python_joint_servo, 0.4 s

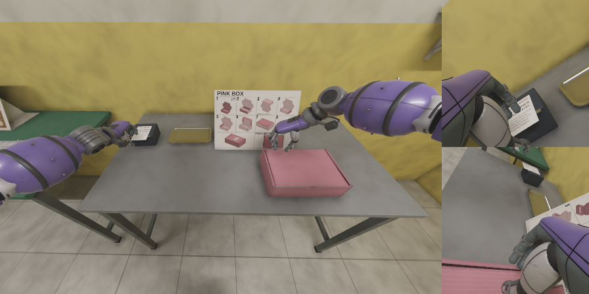R joints 111 49 -111 73 -51 53 123, 546 -235 170, -9 -4 -100, 41 91 -7, 26, tips 15 27 125, 21 68 125, 4 68 125, -13 68 122. L joints 68 59 -63 79 31 -27 50, 636 389 139, 37 2 -93, -93 -6 -37, 40, tips 15 -19 125, 21 -75 125, 4 -74 125, -13 -75 122. Torso joints 486. Base. Head 0 45. Camera 138 1 581, 71 0 -71, 0 -100 0
right.servo_j([1.939, 0.850, -1.944, 1.268, -0.893, 0.927, 2.152])
right.gripper.move(0.026)
right.move_thumb(0.015, 0.027, 0.125)
right.move_index(0.021, 0.068, 0.125)
right.move_middle(0.004, 0.068, 0.125)
right.move_ring(-0.013, 0.068, 0.122)
left.servo_j([1.193, 1.037, -1.101, 1.384, 0.533, -0.469, 0.871])
left.gripper.move(0.040)
left.move_thumb(0.015, -0.019, 0.125)
left.move_index(0.021, -0.075, 0.125)
left.move_middle(0.004, -0.074, 0.125)
left.move_ring(-0.013, -0.075, 0.122)
torso.move(0.486)
base.move(0.000, 0.000, 0.000)
head.move(-0.002, 0.785)

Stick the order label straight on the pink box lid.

right.servo_j([1.938, 0.852, -1.944, 1.269, -0.893, 0.927, 2.150])
right.move_thumb(0.015, 0.026, 0.124)
right.move_index(0.021, 0.068, 0.126)
right.move_middle(0.004, 0.067, 0.125)
left.servo_j([1.192, 1.037, -1.099, 1.388, 0.529, -0.472, 0.874])
left.move_middle(0.004, -0.075, 0.126)
base.move(0.001, 0.012, 0.000)
head.move(-0.003, 0.785)
